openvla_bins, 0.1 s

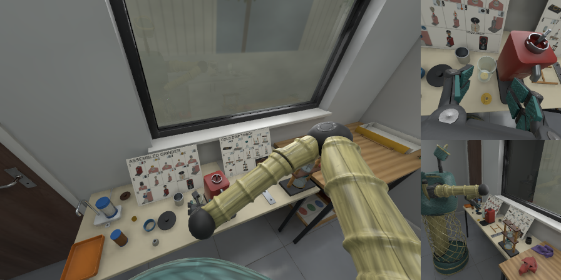R -44 312 664, -8 22 97, 100 -4 9, 78. Base. Camera 843, 0 -80 -60

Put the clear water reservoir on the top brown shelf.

123 131 131 129 127 127 177 128 128 128
